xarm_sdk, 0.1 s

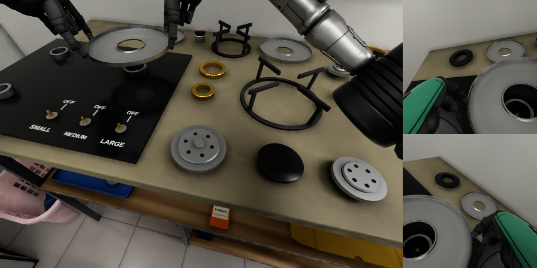R 712 70 97, -6 33 -94, 99 17 -1, 44, tips 7 6 124, 13 86 125, 6 44 73, -10 40 65, -22 39 58. L 673 251 94, 6 -33 -94, -98 -18 0, 43, tips 11 -8 124, 12 -87 125, 6 -44 73, -10 -40 65, -21 -39 59. Base. Camera 241 -2 282, 63 -2 -77, -2 -100 1
right.set_servo_cartesian([711.6, 70.4, 96.5, -179.6, -19.8, 99.5])
right.set_gripper_position(391)
right.move_thumb(7.3, 5.8, 123.8)
right.move_index(13.1, 86.3, 124.8)
right.move_middle(6.2, 43.7, 72.9)
right.move_ring(-9.7, 40.2, 64.7)
right.move_little(-21.7, 39.2, 58.4)
left.set_servo_cartesian([673.0, 251.2, 94.1, 179.9, -19.5, -79.6])
left.set_gripper_position(378)
left.move_thumb(10.5, -7.8, 123.5)
left.move_index(12.3, -87.2, 124.7)
left.move_middle(6.1, -43.9, 73.0)
left.move_ring(-9.9, -40.0, 65.2)
left.move_little(-21.2, -39.4, 58.9)
base.move(0.0, 0.0, 0.0)

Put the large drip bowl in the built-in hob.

right.set_servo_cartesian([709.6, 76.6, 93.8, -179.7, -20.3, 99.9])
right.set_gripper_position(254)
right.move_thumb(15.4, 9.2, 124.8)
right.move_index(14.6, 83.9, 125.6)
right.move_middle(6.2, 43.7, 73.0)
right.move_ring(-9.7, 40.3, 64.6)
right.move_little(-21.5, 39.2, 58.3)
left.set_servo_cartesian([672.8, 245.9, 91.4, 180.0, -19.9, -80.4])
left.set_gripper_position(345)
left.move_thumb(15.3, -9.5, 123.9)
left.move_index(16.1, -83.3, 126.1)
left.move_middle(6.1, -43.8, 73.8)
left.move_ring(-9.9, -40.2, 65.8)
left.move_little(-20.9, -39.4, 58.7)
base.move(0.0, -0.3, 0.0)
